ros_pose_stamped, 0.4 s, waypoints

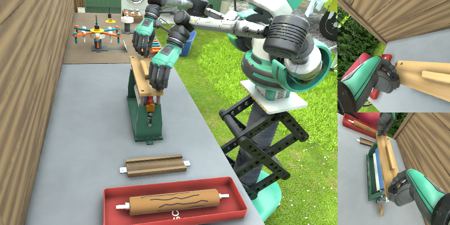R 555 -146 239, 0 -1 -100, 60 80 -1, 24, tips 15 30 123, 21 68 125, 4 69 125, -13 64 122, -27 65 110. L 559 150 239, 0 0 -100, -75 -66 0, 23, tips 17 -30 124, 21 -67 125, 3 -68 125, -13 -63 122, -28 -65 109. Base. Camera 741 958 664, -23 -80 -55, -97 22 8
right_pose: {position: {x: 0.5551, y: -0.1461, z: 0.2388}, orientation: {x: 0.317, y: 0.948, z: -0.006, w: 0.000}}
right_gripper: {position: 0.0238}
right_thumb: {thumb_x: 0.0150, thumb_y: 0.0297, thumb_z: 0.1234}
right_index: {index_x: 0.0212, index_y: 0.0679, index_z: 0.1250}
right_middle: {middle_x: 0.0040, middle_y: 0.0691, middle_z: 0.1250}
right_ring: {ring_x: -0.0127, ring_y: 0.0638, ring_z: 0.1217}
right_little: {little_x: -0.0275, little_y: 0.0653, little_z: 0.1095}
left_pose: {position: {x: 0.5589, y: 0.1500, z: 0.2389}, orientation: {x: -0.911, y: 0.412, z: 0.003, w: 0.001}}
left_gripper: {position: 0.0226}
left_thumb: {thumb_x: 0.0175, thumb_y: -0.0296, thumb_z: 0.1239}
left_index: {index_x: 0.0206, index_y: -0.0667, index_z: 0.1252}
left_middle: {middle_x: 0.0034, middle_y: -0.0677, middle_z: 0.1254}
left_ring: {ring_x: -0.0127, ring_y: -0.0629, ring_z: 0.1216}
left_little: {little_x: -0.0275, little_y: -0.0645, little_z: 0.1088}
base: {forward: 0.0000, left: 0.0000, turn_left: 0.000}

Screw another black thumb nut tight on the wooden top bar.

right_pose: {position: {x: 0.5572, y: -0.1435, z: 0.2384}, orientation: {x: 0.684, y: 0.730, z: 0.000, w: 0.001}}
right_gripper: {position: 0.0090}
right_thumb: {thumb_x: 0.0156, thumb_y: 0.0398, thumb_z: 0.1207}
right_index: {index_x: 0.0205, index_y: 0.0604, index_z: 0.1232}
right_middle: {middle_x: 0.0040, middle_y: 0.0643, middle_z: 0.1241}
right_ring: {ring_x: -0.0127, ring_y: 0.0640, ring_z: 0.1217}
right_little: {little_x: -0.0274, little_y: 0.0652, little_z: 0.1095}
left_pose: {position: {x: 0.5571, y: 0.1505, z: 0.2399}, orientation: {x: -0.654, y: 0.756, z: 0.001, w: -0.001}}
left_gripper: {position: 0.0078}
left_thumb: {thumb_x: 0.0143, thumb_y: -0.0415, thumb_z: 0.1209}
left_index: {index_x: 0.0203, index_y: -0.0594, index_z: 0.1232}
left_middle: {middle_x: 0.0040, middle_y: -0.0605, middle_z: 0.1236}
left_ring: {ring_x: -0.0127, ring_y: -0.0609, ring_z: 0.1216}
left_little: {little_x: -0.0275, little_y: -0.0644, little_z: 0.1088}
base: {forward: 0.0000, left: 0.0001, turn_left: 0.000}
